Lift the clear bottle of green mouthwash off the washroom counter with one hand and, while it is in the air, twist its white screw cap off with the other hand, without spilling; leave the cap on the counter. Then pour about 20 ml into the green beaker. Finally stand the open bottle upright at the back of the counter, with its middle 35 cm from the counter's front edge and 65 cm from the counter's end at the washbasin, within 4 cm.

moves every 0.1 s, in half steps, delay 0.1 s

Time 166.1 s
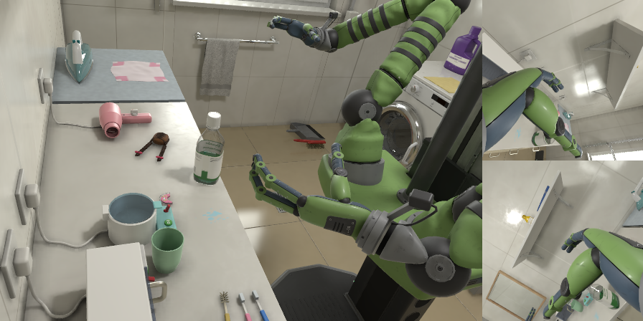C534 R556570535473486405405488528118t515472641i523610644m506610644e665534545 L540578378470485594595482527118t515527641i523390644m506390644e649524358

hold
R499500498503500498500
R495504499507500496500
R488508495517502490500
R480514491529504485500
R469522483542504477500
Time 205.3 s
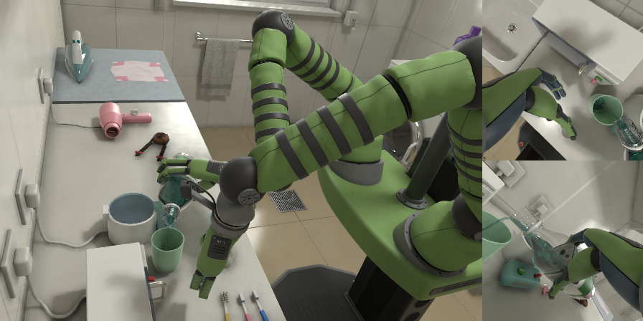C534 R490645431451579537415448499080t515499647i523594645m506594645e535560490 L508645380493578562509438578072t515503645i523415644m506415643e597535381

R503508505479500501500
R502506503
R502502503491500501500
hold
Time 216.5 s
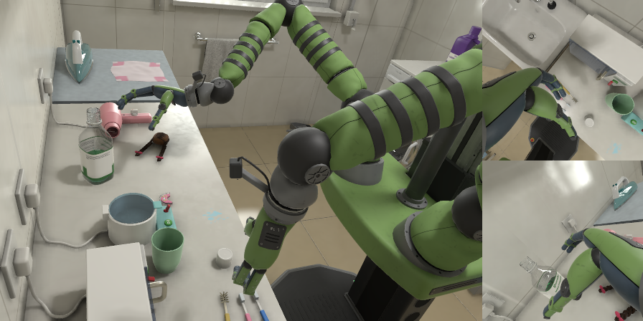C534 R451630486438540432425494566118t515472641i523610644m506610644e554564572 L526622368493578562509438578072t515503645i523415644m506415643e619524374

hold
hold
hold
hold
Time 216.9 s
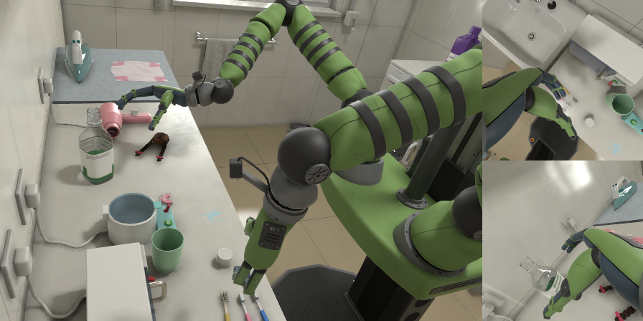C534 R451630486438540432425494566118t515472641i523610644m506610644e554564572 L526622368493578562509438578072t515503645i523415644m506415643e619524374

hold
hold
hold
hold
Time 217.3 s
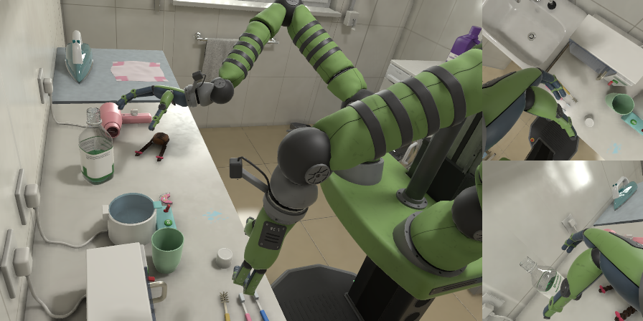C534 R451630486438540432425494566118t515472641i523610644m506610644e554564572 L526622368493578562509438578072t515503645i523415644m506415643e619524374

done
